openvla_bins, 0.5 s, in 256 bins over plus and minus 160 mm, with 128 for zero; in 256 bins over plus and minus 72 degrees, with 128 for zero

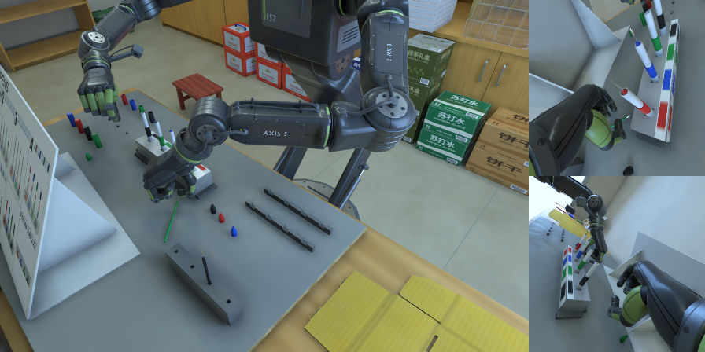R -345 -121 814, 20 96 19, 26 13 -96, 9, tips 18 30 106, 18 65 107, 6 43 74, -10 40 66, -22 39 60. L -187 45 727, 3 75 66, 100 0 -5, 7, tips 18 -31 106, 18 -63 108, 6 -43 74, -10 -40 66, -21 -39 60. Base. Camera 1361, -3 -75 -66

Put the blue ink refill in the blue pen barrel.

128 128 128 128 128 128 25 128 128 128 128 128 128 128 128 128 128 128 128 128 128 128 129 140 138 128 128 128 17 128 128 128 128 128 128 128 128 128 128 128 128 128 128 128 128 128 128
